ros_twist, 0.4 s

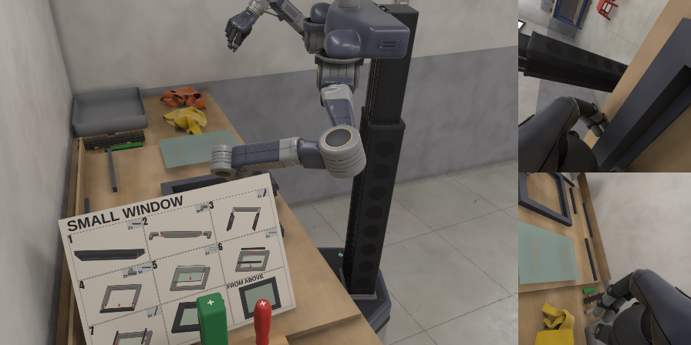R 395 -301 333, 42 -8 -90, 47 87 14, 4, tips 15 37 124, 24 56 125, 6 57 125, -10 40 66, -21 39 60. L 300 291 40, 14 -43 -89, 94 33 -1, 49, tips 15 -15 124, 24 -78 125, 6 -79 125, -10 -40 62, -21 -39 58. Base. Camera 276 1322 749, 2 -86 -51, -100 -1 -1

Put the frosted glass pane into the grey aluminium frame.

right_twist: {linear: {x: 0.000, y: 0.000, z: 0.000}, angular: {x: 0.00, y: 0.00, z: 0.00}}
right_gripper: {position: 0.005}
right_thumb: {thumb_x: 0.000, thumb_y: 0.000, thumb_z: 0.000}
right_index: {index_x: 0.000, index_y: 0.000, index_z: 0.000}
right_middle: {middle_x: 0.000, middle_y: 0.000, middle_z: 0.000}
right_ring: {ring_x: 0.000, ring_y: 0.000, ring_z: 0.000}
right_little: {little_x: 0.000, little_y: 0.000, little_z: 0.000}
left_twist: {linear: {x: 0.001, y: 0.002, z: 0.033}, angular: {x: 0.00, y: 0.00, z: 0.00}}
left_gripper: {position: 0.049}
left_thumb: {thumb_x: 0.000, thumb_y: 0.000, thumb_z: 0.000}
left_index: {index_x: 0.000, index_y: 0.000, index_z: 0.000}
left_middle: {middle_x: 0.000, middle_y: 0.000, middle_z: 0.000}
left_ring: {ring_x: 0.000, ring_y: 0.000, ring_z: 0.006}
left_little: {little_x: -0.001, little_y: 0.000, little_z: 0.002}
cmd_vel: {linear: {x: 0.000, y: 0.000}, angular: {z: 0.000}}
